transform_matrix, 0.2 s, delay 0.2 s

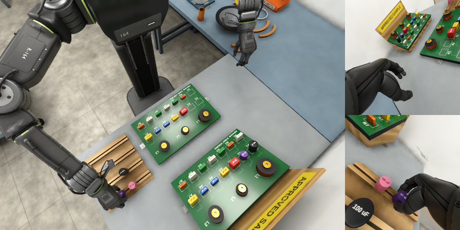R 620 -365 19, -1 0 -100, 99 14 0, 24, tips 13 20 105, 20 56 106, 5 57 105, -8 34 55, -18 33 50. L 382 326 153, 0 0 -100, -97 25 0, 39, tips 12 -14 105, 20 -65 106, 5 -65 105, -8 -33 56, -18 -32 50. Base. Camera 658 -136 702, -32 15 -94, 48 88 -2
right matrix: -0.143 0.990 -0.005 0.620 0.990 0.143 0.001 -0.365 0.001 -0.005 -1.000 0.019; gripper: 0.024; thumb: 0.013 0.020 0.105; index: 0.020 0.056 0.106; middle: 0.005 0.057 0.105; ring: -0.008 0.034 0.055; little: -0.018 0.033 0.050
left matrix: -0.252 -0.968 -0.003 0.382 -0.968 0.252 -0.004 0.326 0.005 0.002 -1.000 0.153; gripper: 0.039; thumb: 0.012 -0.014 0.105; index: 0.020 -0.065 0.106; middle: 0.005 -0.065 0.105; ring: -0.008 -0.033 0.056; little: -0.018 -0.032 0.050
base: 0.000 0.000 0.000

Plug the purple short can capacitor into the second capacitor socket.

right matrix: -0.143 0.990 -0.005 0.621 0.990 0.143 0.000 -0.364 0.001 -0.005 -1.000 0.029; gripper: 0.007; thumb: 0.014 0.035 0.100; index: 0.019 0.048 0.103; middle: 0.005 0.050 0.102; ring: -0.008 0.034 0.053; little: -0.017 0.033 0.048
left matrix: -0.252 -0.968 -0.003 0.382 -0.968 0.252 -0.005 0.326 0.005 0.002 -1.000 0.153; middle: 0.005 -0.066 0.105
